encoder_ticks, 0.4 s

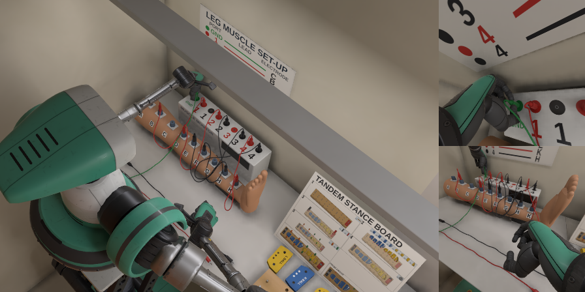R joints 43 69 -98 133 -5 -35 108, 276 -79 937, -7 50 -86, 99 13 0, 11, tips 17 28 106, 17 66 108, 7 43 74, -10 40 66, -22 39 59. L joints 38 12 -13 64 -3 -68 37, 639 287 966, 1 0 -100, -88 -47 0, 4, tips 17 -29 107, 19 -52 108, 6 -43 74, -10 -40 66, -21 -39 60. Torso joints 417. Base. Camera -264 -632 2420, 44 38 -81, 71 -70 6
2541,2837,939,3565,1989,1646,3282,11,17,28,106,17,66,108,7,43,74,-10,40,66,-22,39,59,2485,2190,1898,2772,2013,1269,2463,4,17,-29,107,19,-52,108,6,-43,74,-10,-40,66,-21,-39,60,417,0,0,2048

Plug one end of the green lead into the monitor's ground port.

2543,2835,938,3563,1993,1647,3280,11,17,28,106,17,65,108,7,43,73,-10,40,66,-22,39,59,2492,2188,1897,2760,2014,1271,2461,0,20,-54,93,24,-33,92,6,-43,71,-10,-40,63,-20,-39,57,417,0,0,2048
